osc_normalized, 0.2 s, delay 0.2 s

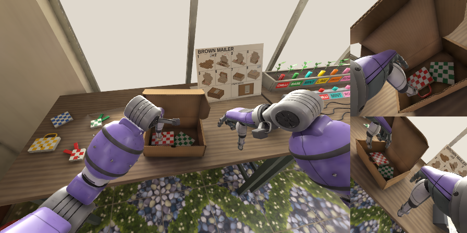R 461 -195 142, 0 0 -100, 91 42 0, 64, tips 15 -7 124, 15 101 125, 6 43 74, -10 40 66. L 520 54 102, 2 -2 -100, -100 2 -2, 46, tips 15 -5 125, 15 -89 125, 6 -43 74, -10 -40 66. Base. Head -1 45. Camera 163 -1 531, 71 -1 -71, -1 -100 0

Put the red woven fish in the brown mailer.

[0.000, 0.000, 0.000, 0.000, 0.000, 0.000, -0.34, 0.000, 0.000, 0.000, 0.000, 0.000, 0.000, 0.000, 0.000, 0.000, 0.000, 0.000, 0.000, -0.142, 0.199, 0.050, -0.010, -0.035, 0.038, 0.01, 0.000, 0.000, 0.000, 0.000, 0.000, 0.000, 0.000, 0.000, 0.000, 0.000, 0.000, 0.000, 0.000, 0.000, 0.000, 0.000, 0.000]
